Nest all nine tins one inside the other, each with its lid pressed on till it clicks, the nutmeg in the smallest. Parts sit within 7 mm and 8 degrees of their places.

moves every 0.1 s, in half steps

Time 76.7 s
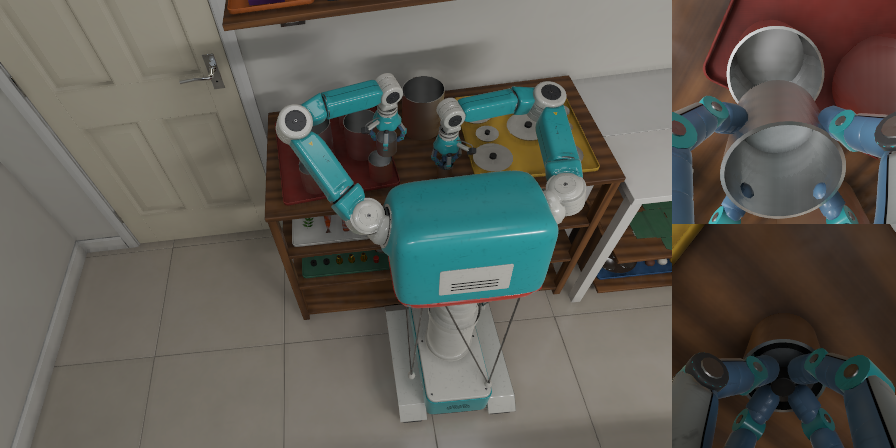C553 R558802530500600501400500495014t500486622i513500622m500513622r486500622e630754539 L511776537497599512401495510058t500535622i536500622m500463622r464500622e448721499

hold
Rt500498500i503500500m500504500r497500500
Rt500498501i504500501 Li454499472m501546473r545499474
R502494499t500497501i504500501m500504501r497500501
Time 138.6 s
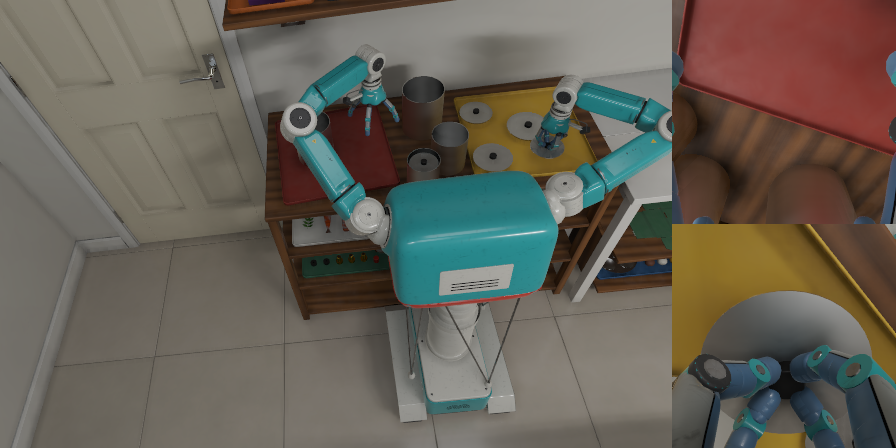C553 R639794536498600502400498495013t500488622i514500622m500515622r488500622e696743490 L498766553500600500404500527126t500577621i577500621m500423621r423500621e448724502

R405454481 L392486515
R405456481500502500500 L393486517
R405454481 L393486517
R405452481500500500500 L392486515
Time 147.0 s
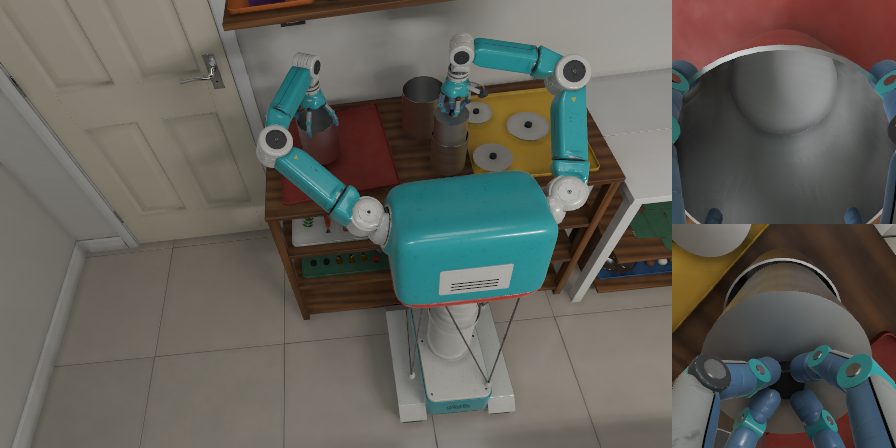C553 R562756542497600502400497495013t500488622i514500622m500515622r488500622e632719523 L454770559500600500404500527124t500568624i569500623m500431623r432500624e432732491

R500572500e513526518 L585494442
R498576501e509530520 L592494441
R500572500e507530519 L592494441
R500560500e506528517 L591494440i438501496r561501496
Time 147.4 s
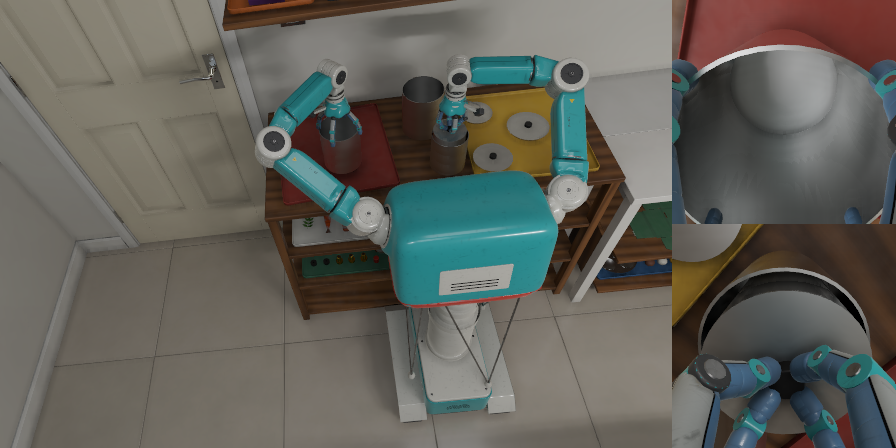C553 R562776543497600502400497495013t500488622i514500622m500515622r488500622e634725528 L475770544500600500404500527124t500568624i569500623m500431623r432500624e432730488

R500546500e503520512 L589494440i438501496r561501496
R499530498e502514508 L575494449i438501496r561501496
R501518497e503510505 L556496460i438502496r561502496
R499504498e501502502 L532496478i438502496r561502496
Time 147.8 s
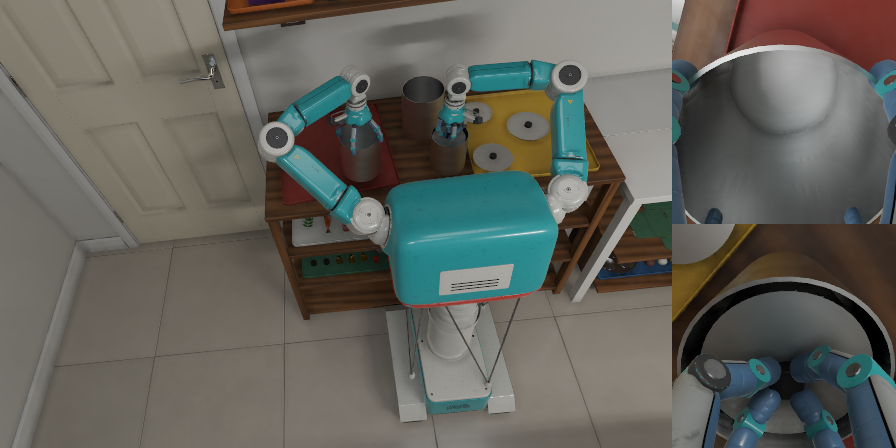C553 R562782543496600502400497495013t500488622i514500622m500515622r488500622e635729530 L490770535500600500404500527124t500568624i569500624m500431623r432500624e435726489

Re500500500 Li438502495r561502495
Li438502495r561502495
R501502497 L499496498i438502495r561502495
R501504497t500523484i467500474m500466474r533500474 Li438502495r561502495
R501502497t500508495i487500493m500486493r513500493 Li438502495r561502495
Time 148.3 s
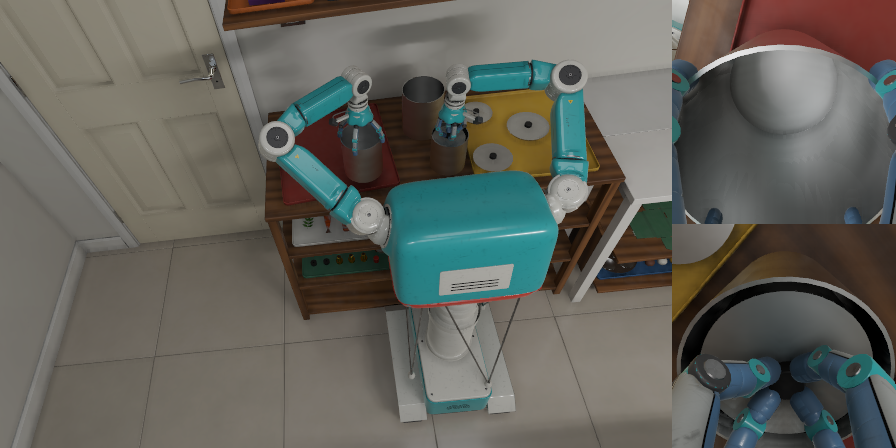C553 R562782543496600502400496495014t500487622i515500622m500515622r487500622e635729529 L490770534500600500404500527124t500568624i569500624m500431623r432500624e435726489

R501498497t500499500i501500500m500501500r499500500 Li438502495r561502495
Rt500498500i502500500m500502500r498500500 Li438502495r561502495
Rt500497500i502500500m500503500r498500500 Li438502495r561502495
Rt500497500i503500500m500503500r497500500 Li438502495r561502495
R499496498t500489500i511500500m500510500r489500500 Li438502495r561502495
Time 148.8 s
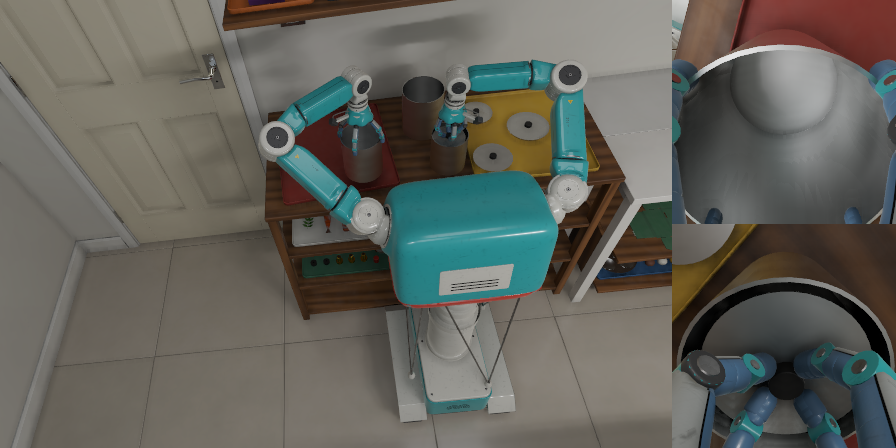C553 R562782543497600502400497495021t500484622i518500622m500518623r484500623e635729529 L490770534500600500404500527124t500568624i569500624m500431623r432500624e435726489

R499482498r488500500 Li438502495r561502495
R501468497t500492501i507500501m500507501r491500501 Li438502495r561502495
R501464497 Li438503495r561503495
R501468497 Li438503495r561503495
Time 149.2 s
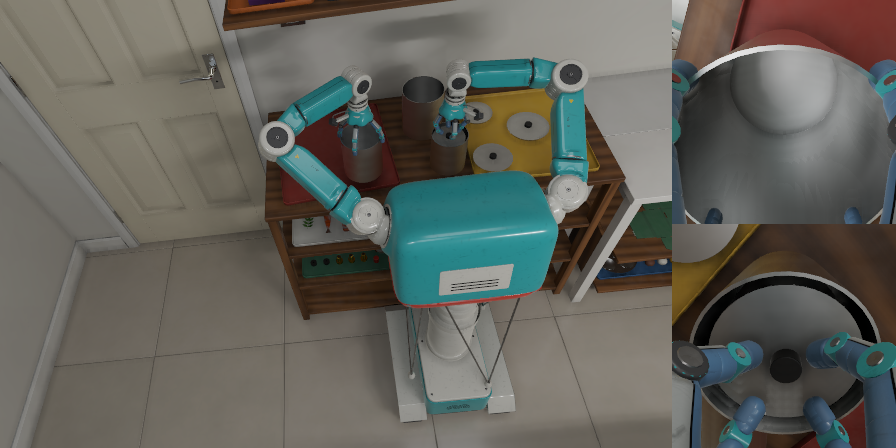C553 R562778543497600502400497495039t500474623i526500623m500526623r474500623e635727528 L490770534500600500404500527124t500568624i569500624m500431623r432500624e435726489

R500480500 Li438503495r561503495
R500490500 Li438503495r561503495
Li438503495r562503495
Li438503495r562503495
R503498501 Li438503495r562503495
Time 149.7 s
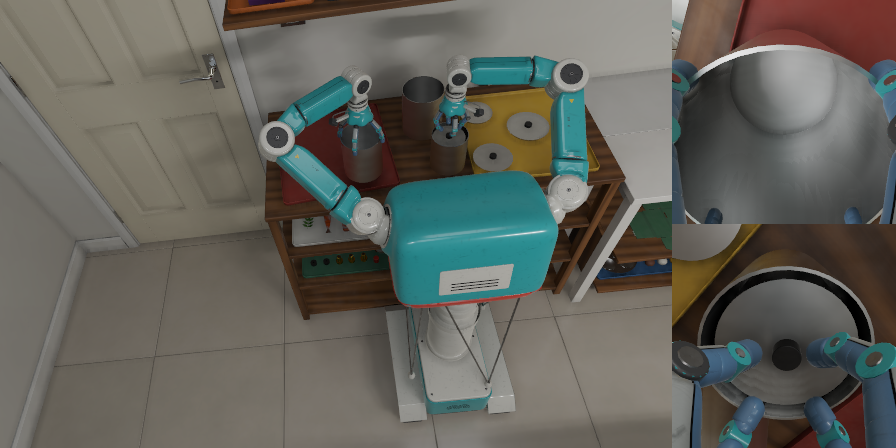C553 R562775543497600502400497495040t500473623i527500623m500527623r473500623e634726528 L490770534500600500404500527124t500568624i569500624m500431623r432500624e435726489

R514496520 Li438503495r561503495
R528494544 Li438503495r561503495
R538494566499500498500e520512504 Li438503495r562503495
R546494578e518512505 Li438503495r562503495
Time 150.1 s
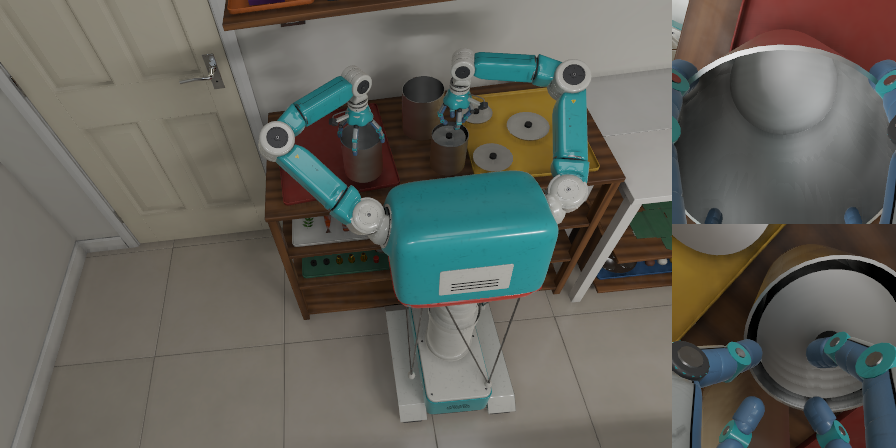C553 R568774552497600501400497495040t500473623i527500623m500527623r473500623e637728529 L490770535500600500404500527124t500568624i569500624m500431623r432500624e435726489

R548492583e514516507 Li438503495r562503495
R551494584e509518509 Li438503495m499561496r562503495
R551500584499500498500e502520510 Li438504495m499561496r562504495
R548502583e494520511 Lt500460502i438504495m499561496r562504495
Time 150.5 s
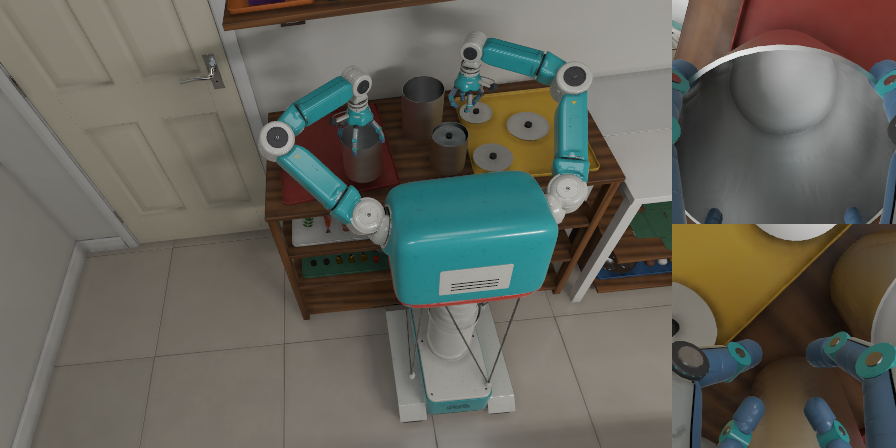C553 R579774570498600501400498495040t500473623i527500623m500527623r473500623e639732531 L490770535500600500404500527124t500568624i569500624m500431623r432500624e435726489

R547512582e491522513 Li438504495m499561496r562504495
R546522580 Li438504495m499561496r562504495
R542536575501500497500 Li438504495m499561496r562504495
R540550570 Li438504495m499561496r562504495
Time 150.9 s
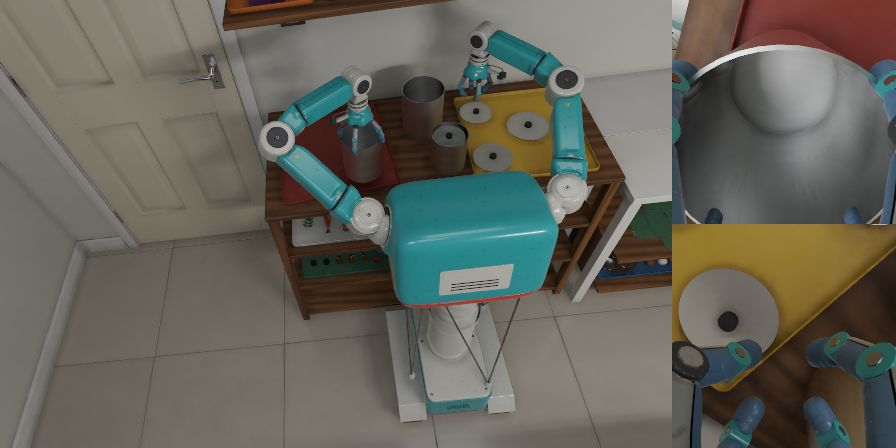C553 R589779588499600500400499495040t500473623i527500623m500527623r473500623e636738534 L490770534500600500404500527124t500568624i569500624m500431623r432500624e435726489

R534564559 Li438504495m499561496r562504495
R528572546500500500500 Li438504495m499561496r562504495
R519566531 L501496497i438504495m499561496r562504495
R510552517 Li438504495m499561496r562504495
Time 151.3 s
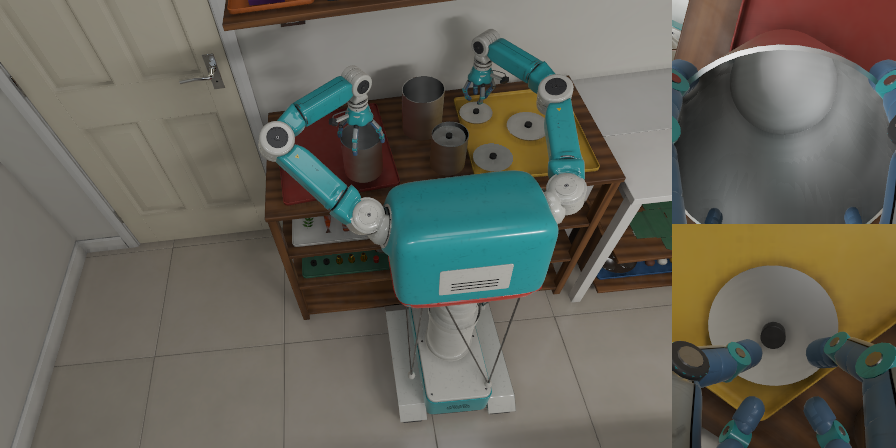C553 R596794599499600500400499495040t500473623i527500623m500527623r473500623e634748537 L490770535500600500404500527124t500568624i569500624m500431623r432500624e435726489

R503526505 Li438504495m499561496r562504495
Li438504495m499561496r562504495
Li438504495m499561496r562504495
R501496497 Li438504495m499561496r562504495
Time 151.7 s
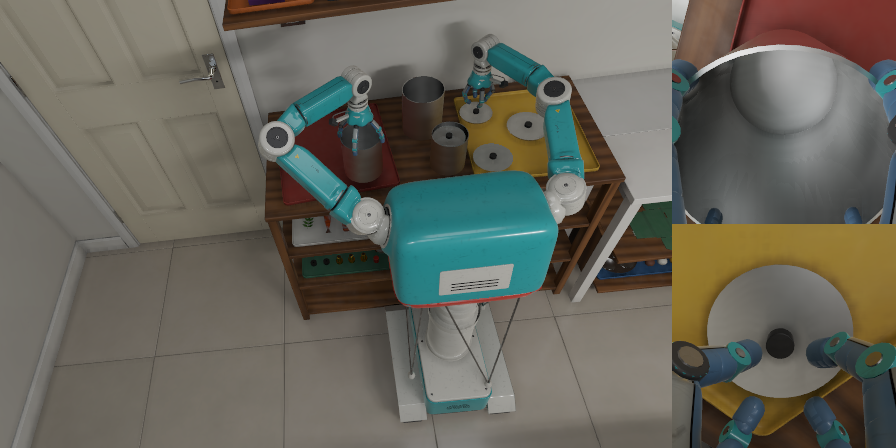C553 R596798600499600500400499495040t500473623i527500623m500527623r473500623e634750538 L490770534500600500404500527124t500568624i569500624m500431623r432500624e435726489

R502502499t500505500i496500500m500495500r505500500 Li438504495m499561496r562504495
R504524498t500512500i488500500m500487500r513500500e512504501 Li438504495m499561496r562504495
R505548497504500503500t500512500i488500500m500487500 Li438504495m499561496r562504495e499502503
R505550497t500505499i495500499m500495499r505500499e523520502 Li438504495m499561496r562504495
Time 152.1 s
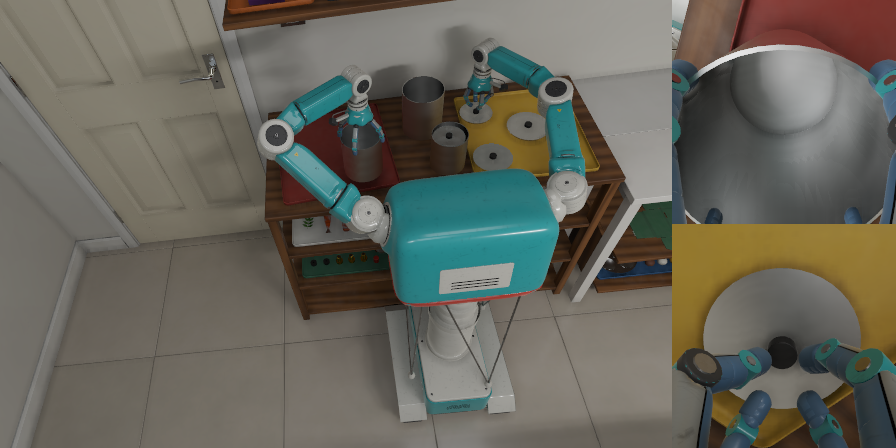C553 R597803600499600502400499495023t500483623i519500624m500519624r482500624e637752538 L490770534500600500404500527124t500568624i569500624m500431623r432500624e435725489

R504548498t500510495i485500493m500484492r515500492 Li438505495m499561496r562505495
R500514500t500503500i496500500m500496500r501500500 Li438505495m499561496r562505495
R502506495t500505498i493500497m500491497r508500497 Li438505495m499561496r562505495
Ri494500498 Li438505495m499561496r562505495
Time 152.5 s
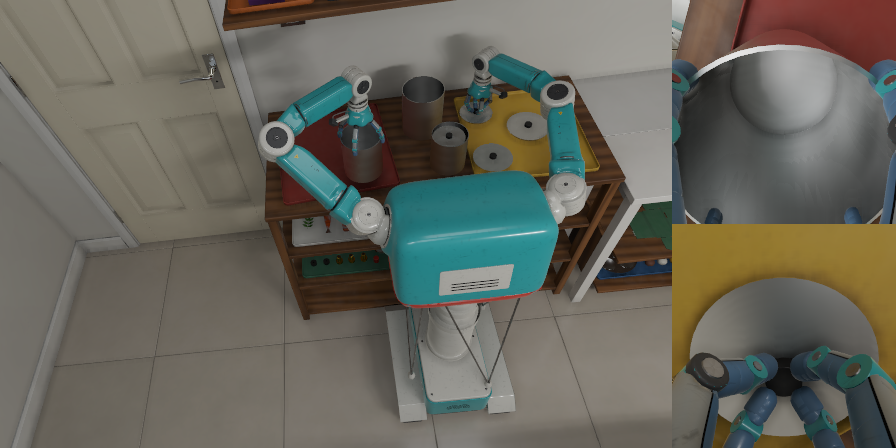C553 R597809600498600502400498495017t500485623i515500623m500515623r484500623e638754538 L490770534500600500404500527124t500568624i569500624m500431623r432500624e435726489

R501508497t500505497i494500497r509500496 Li438505495m499561496r562505495
Li438505495m499561496r562505495
Li438505495m499561497r562505495
Rr508500497 Li438505495m499560497r562505495
R501504497 Li438505495m499560497r562505495
R501492497 Li438505495m499560497r562505495
R500474496 Li438505495m499560497r562505495
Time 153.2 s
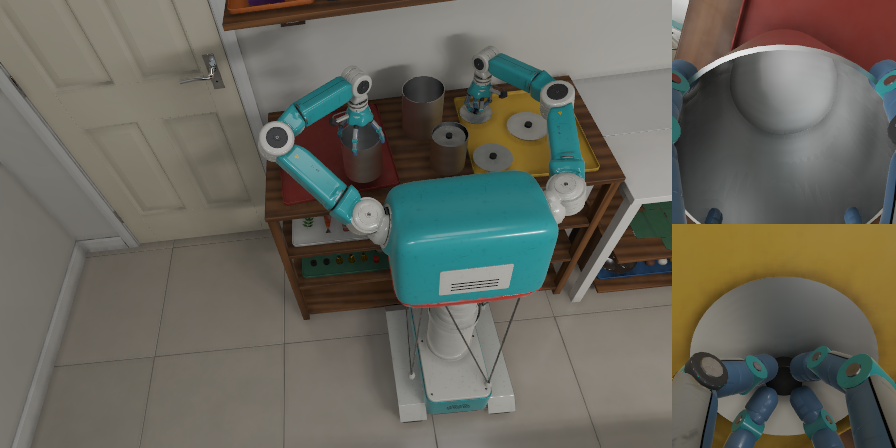C553 R597808600498600502400498495016t500486622i514500622m500515623r485500623e638754538 L490770534500600500404500527124t500568624i569500624m500431623r432500624e435726489

R497438488 Li438505495m499560497r562505495
R491404482i494500497m500494497r506500497 Li438505495m499560497r562505495
R484392470t500503499i492500496m500493496r508500496e495444485 Li438505495m499560497r562505495
R479398459t500503499i494500497m500494497r506500497e495444485 Li438505495m499560497r562505495
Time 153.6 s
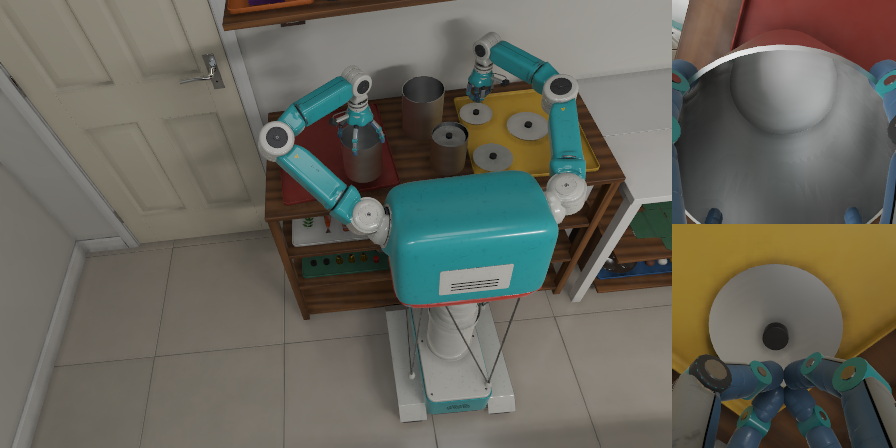C553 R595791596498600502400498495004t500491620i509500620m500508620r492500620e637745536 L490770534500600500404500527124t500568624i569500624m500431623r432500624e435726489

R470408446t500504499i494500497m500493497r507500497e500448482 Li438505495m499560497r562505495
R463418431t500499501i500500501m500500501r500500501e504448480 Li438505495m499560497r562505495
R458424425t500507496i488500494m500488493r512500493 Li438505495m499560497r562505495
R457428423499502498500t500496503i505500504m500506503r495500503 Li438505495m499560497r562505495
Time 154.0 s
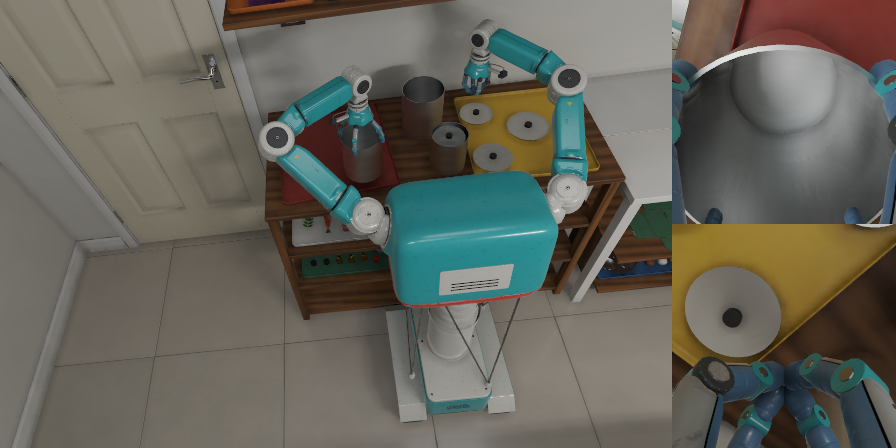C553 R587773583498600502400498495002t500492620i508500620m500507620r493500620e638734532 L490770534500600500404500527124t500568624i569500624m500431623r432500624e435726489

R455442419i505500503 Li438505495m499560497r562505495
R466464437r494500503 Li438505495m499560497r562505495
R486486471 Li438505495m499560497r562505495
R497496495t500499500 Li438505495m499560497r562505495
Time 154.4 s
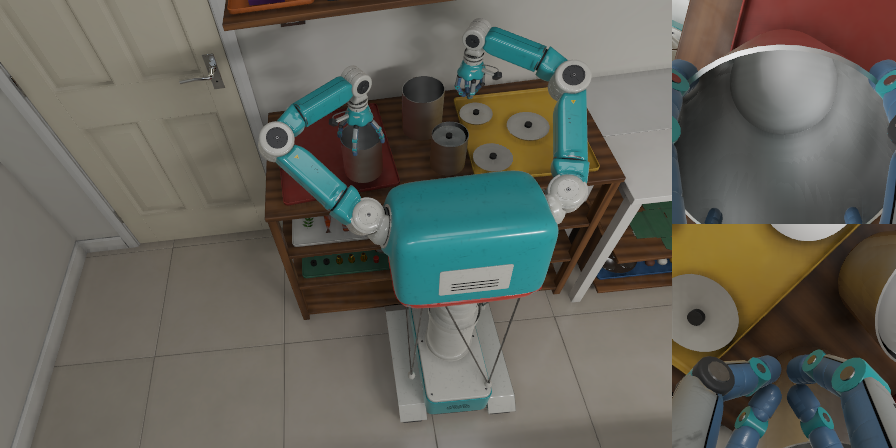C553 R580765571499600502400499496011t500488623i512500623m500512623r488500623e637729529 L490770534500600500404500527124t500568624i569500624m500431623r432500624e435726489

Li438505495m499560497r562505495
R505504506t500493500i507500500m500507500r493500500 Li438505495m499560497r562505495
R516520525t500486500i514500500m500514500r486500500 Li438505495m499560497r562505495
R527536549 Li438505495m499560497r562505495
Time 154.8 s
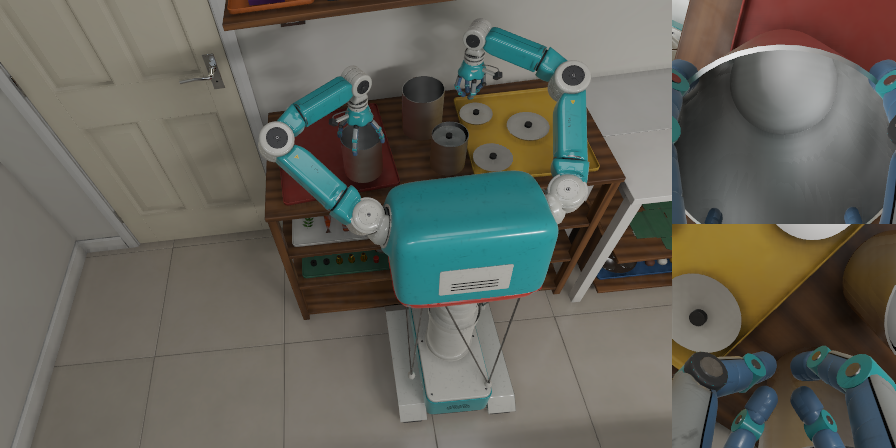C553 R581767573499600501400499496022t500482623i517500623m500517623r483500623e638730530 L490770534500600500404500527124t500568624i569500624m500431623r432500624e435726489

R534548563 Li438506495m499560497r562506495
R538554571499500498500 Li438506495m499560497r562506495
R540558572 Li438506495m499559497r562506495
R538564566 Li438506495m499559497r562506495
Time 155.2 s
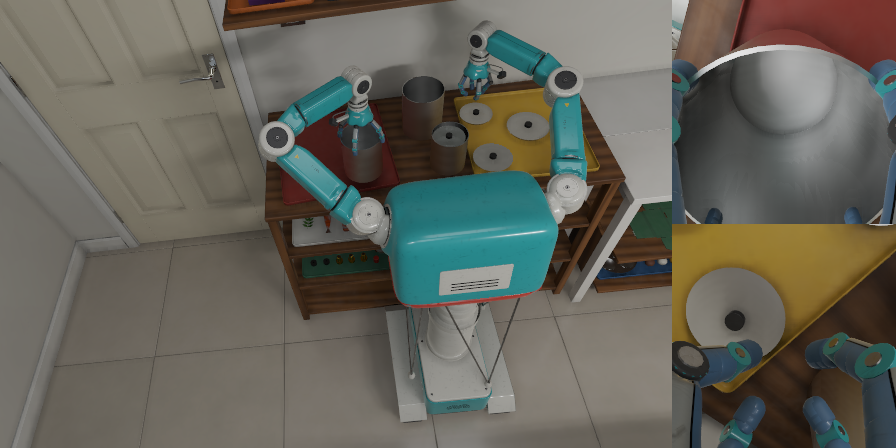C553 R590779588500600500400500496039t500474623i526500623m500526623r474500623e636739534 L490770534500600500404500527124t500568624i569500624m500431623r432500624e435726489

R532572558i501500500e486542518 Li438506495m499559497r562506495
R523572544500500500500e487542515 Li438506495m499559497r562506495
R515564528e493536512 Li438506495m499559497r562506495
R509546514 Li438506495m499559497r562506495
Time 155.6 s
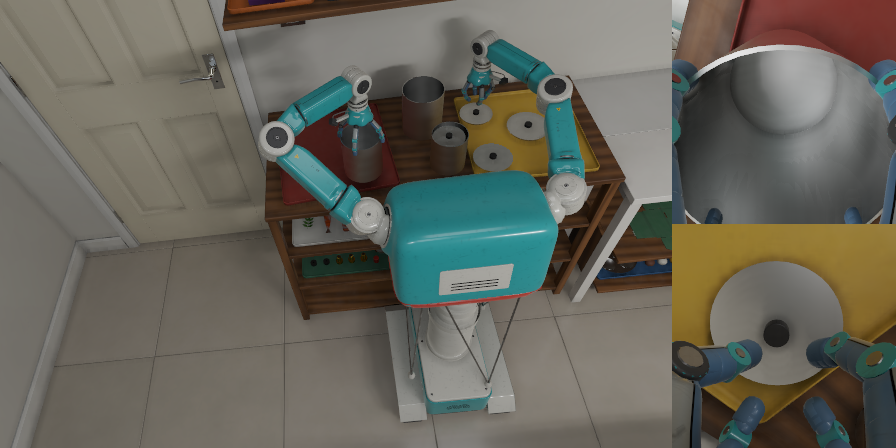C553 R595795598500600500400500496040t500474623i527500623m500527623r474500623e634748537 L490770535500600500404500527124t500568624i569500624m500431623r432500624e435726489

R504518505 Li438506495m499559497r562506495
Li438506495m499559497r562506495
Li438506495m499559497r562506495
Li438506495m499559497r562506495
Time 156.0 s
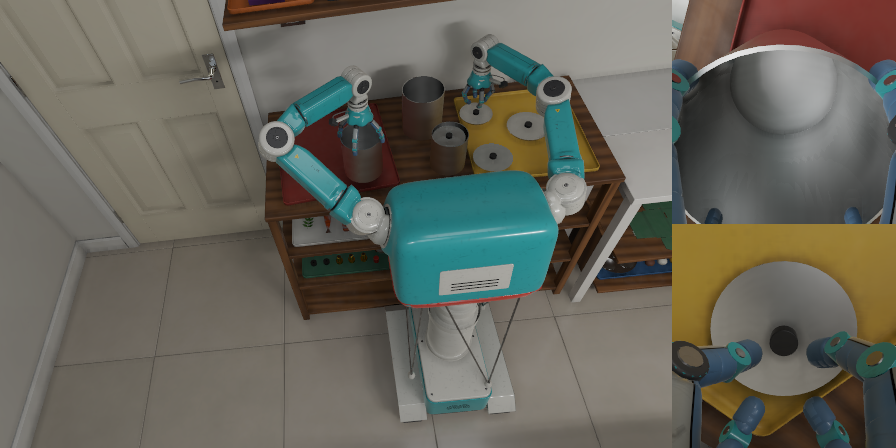C553 R596798599500600500400500496040t500474623i527500623m500527623r474500623e634749538 L490770534500600500404500527124t500568624i569500624m500431623r432500624e435726489

R501510497t500508500i493500500m500493500r508500500 Li438506495m499559497r562506495
R506536493502500504500t500512500i488500500m500488500r512500500 Li438506495m499559497r562506495
R507552492t500512500m500488500r512500500 Li438506495m499559497r562506495
R505548496t500503499i495500498m500495498r505500498 Li438506495m499559497r562506495
